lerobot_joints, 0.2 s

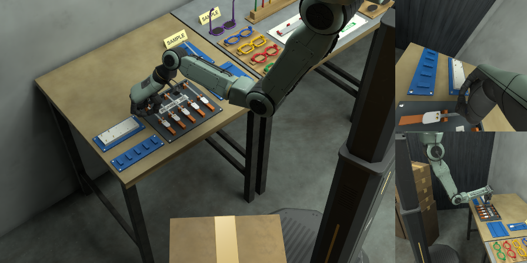R joints -3 15 81 26 -69 -47, 640 124 36, 1 0 -100, 70 72 1, 0, tips 22 47 128, 26 63 130, 8 54 78, -13 51 69. Torso joints 741. Base. Camera -288 944 1324, 43 -50 -75, -80 -60 -5
{"j1.pos": -2.6, "j2.pos": 15.3, "j3.pos": 81.0, "j4.pos": 26.2, "j5.pos": -69.2, "j6.pos": -46.8, "grip.pos": 0, "thumb_x.pos": 22.2, "thumb_y.pos": 47.2, "thumb_z.pos": 128.4, "index_x.pos": 25.6, "index_y.pos": 62.6, "index_z.pos": 130.5, "middle_x.pos": 8.2, "middle_y.pos": 53.8, "middle_z.pos": 77.6, "ring_x.pos": -13.4, "ring_y.pos": 50.6, "ring_z.pos": 69.3, "t1.pos": 741.0, "forward.pos": 0.0, "left.pos": 0.0, "turn_left.pos": 0.0}

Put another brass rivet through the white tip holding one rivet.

{"j1.pos": 2.7, "j2.pos": 10.8, "j3.pos": 87.2, "j4.pos": 27.9, "j5.pos": -73.5, "j6.pos": -50.9, "grip.pos": 0, "thumb_x.pos": 22.8, "thumb_y.pos": 50.1, "thumb_z.pos": 127.1, "index_x.pos": 26.0, "index_y.pos": 59.6, "index_z.pos": 128.9, "middle_x.pos": 8.2, "middle_y.pos": 53.9, "middle_z.pos": 77.5, "ring_x.pos": -13.3, "ring_y.pos": 50.7, "ring_z.pos": 69.1, "t1.pos": 741.0, "forward.pos": 0.0, "left.pos": 0.0, "turn_left.pos": 0.0}
